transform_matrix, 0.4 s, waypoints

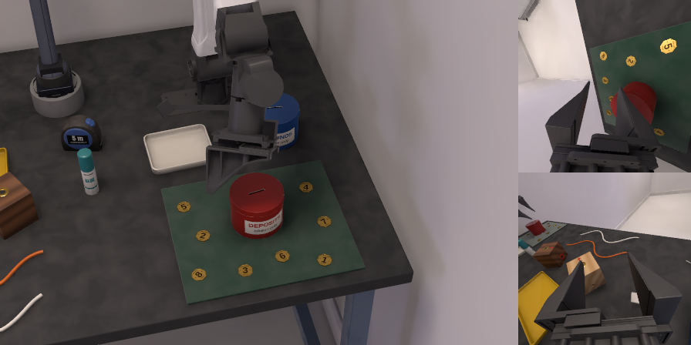R 301 -379 119, 77 61 -22, 61 -79 -3, 75. L 415 239 129, 53 -23 -82, -73 36 -58, 48. Camera 1356 94 1136, -68 16 -72, 23 97 0
right matrix: 0.188 0.615 0.766 0.301 0.112 -0.788 0.605 -0.379 0.976 -0.028 -0.217 0.119; gripper: 0.075
left matrix: -0.422 -0.734 0.532 0.415 -0.906 0.358 -0.226 0.239 -0.024 -0.577 -0.816 0.129; gripper: 0.048

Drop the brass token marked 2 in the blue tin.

left matrix: -0.574 -0.584 0.574 0.420 -0.737 0.674 -0.051 0.224 -0.357 -0.452 -0.818 0.129; gripper: 0.042
